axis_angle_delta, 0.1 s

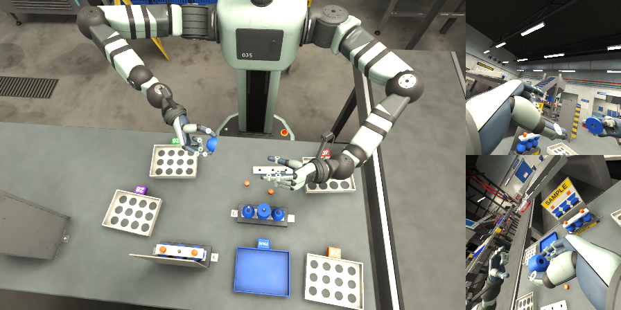R 498 -107 1134, 18 98 -2, 90 -17 -40, 21, tips 13 17 104, 13 63 105, 5 37 53, -9 36 47. L 559 48 1145, -18 -98 -6, -82 19 -54, 52, tips 13 4 105, 13 -82 106, 5 -37 62, -8 -34 55. Base. Camera 828 13 1771, -43 -8 -90, -10 99 -4

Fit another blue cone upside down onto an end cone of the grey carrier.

right position: 1.3 4.4 3.0; rotation: 1.00 -0.10 0.00 9.6; gripper: 0.6; thumb: 0.1 1.1 -0.2; index: 0.1 -1.1 -0.2; middle: 0.0 0.0 0.0; ring: 0.0 0.0 0.0
left position: -0.9 -0.1 1.8; rotation: -0.97 -0.16 -0.16 9.2; gripper: 5.2; thumb: 0.0 0.0 0.0; index: 0.0 0.0 0.0; middle: 0.0 0.0 0.0; ring: 0.0 0.0 0.0
base: 0.0 0.0 0.0
